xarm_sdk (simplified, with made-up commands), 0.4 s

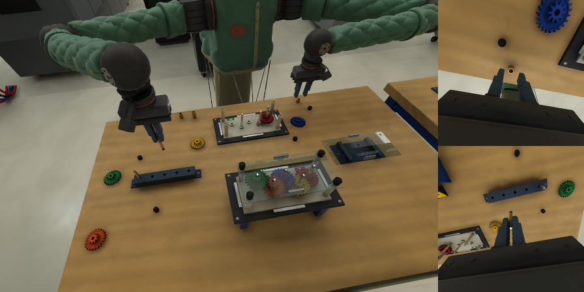R 742 -423 179, 0 0 -100, -4 -100 0, 7. L 514 140 48, 0 0 -100, -4 -100 0, 28. Camera 1126 -302 587, -61 8 -79, 19 98 -5
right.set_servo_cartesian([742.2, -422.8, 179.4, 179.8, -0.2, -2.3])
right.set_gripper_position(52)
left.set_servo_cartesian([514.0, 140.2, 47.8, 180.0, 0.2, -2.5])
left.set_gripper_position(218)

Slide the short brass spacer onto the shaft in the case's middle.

right.set_servo_cartesian([700.2, -332.8, 197.2, 180.0, 0.0, -2.4])
right.set_gripper_position(0)
left.set_servo_cartesian([514.1, 140.2, 47.7, 179.9, 0.1, -2.5])
